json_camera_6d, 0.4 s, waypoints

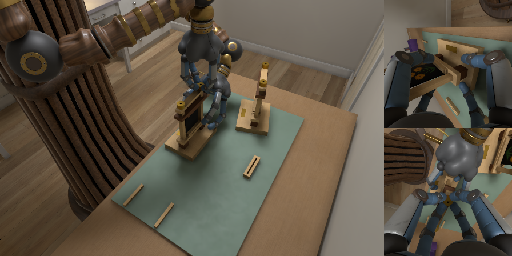R 28 -145 820, 1 69 72, 55 60 -59, 18, tips 0 -18 177, 19 0 178, 1 19 177, -18 1 178. L 26 -35 930, -44 90 -6, -36 -11 93, 89, tips 0 54 179, 54 0 178, 0 -54 179, -55 0 180. Base. Camera 720, -2 -70 -72
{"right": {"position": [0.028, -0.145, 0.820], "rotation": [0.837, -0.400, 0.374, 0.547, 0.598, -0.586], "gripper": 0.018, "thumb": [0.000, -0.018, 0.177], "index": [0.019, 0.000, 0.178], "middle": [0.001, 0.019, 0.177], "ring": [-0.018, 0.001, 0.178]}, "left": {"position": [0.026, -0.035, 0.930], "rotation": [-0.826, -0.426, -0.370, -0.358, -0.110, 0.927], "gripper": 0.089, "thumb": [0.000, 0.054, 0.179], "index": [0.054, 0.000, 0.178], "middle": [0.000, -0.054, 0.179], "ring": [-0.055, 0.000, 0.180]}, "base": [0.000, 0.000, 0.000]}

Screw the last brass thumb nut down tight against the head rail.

{"right": {"position": [0.029, -0.145, 0.819], "rotation": [0.989, -0.116, 0.095, 0.149, 0.705, -0.694], "gripper": 0.003, "thumb": [0.000, 0.003, 0.164], "index": [-0.013, 0.000, 0.156], "middle": [0.000, -0.012, 0.157], "ring": [0.014, 0.000, 0.157]}, "left": {"position": [0.025, -0.031, 0.935], "rotation": [-0.820, -0.431, -0.376, -0.363, -0.115, 0.924], "gripper": 0.096, "thumb": [0.000, 0.061, 0.180], "index": [0.055, 0.000, 0.178], "middle": [0.000, -0.055, 0.179], "ring": [-0.071, 0.010, 0.181]}, "base": [0.000, 0.000, 0.000]}
